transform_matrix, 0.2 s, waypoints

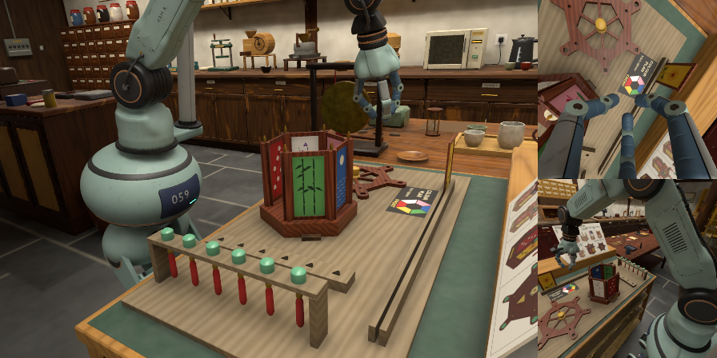R 547 183 1034, 11 22 -97, 99 -1 11, 26, tips 0 -22 147, 18 11 146, -18 11 146. Base. Camera 802 -658 1212, -53 77 -36, 84 54 -6
matrix: -0.009 0.994 0.111 0.547 0.976 -0.015 0.215 0.183 0.215 0.110 -0.970 1.034; gripper: 0.026; thumb: 0.000 -0.022 0.147; index: 0.018 0.011 0.146; middle: -0.018 0.011 0.146
base: 0.000 0.000 0.000

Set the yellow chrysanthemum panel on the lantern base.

matrix: -0.013 0.987 0.161 0.590 0.962 -0.032 0.273 0.215 0.274 0.158 -0.949 1.032; index: 0.017 0.011 0.146
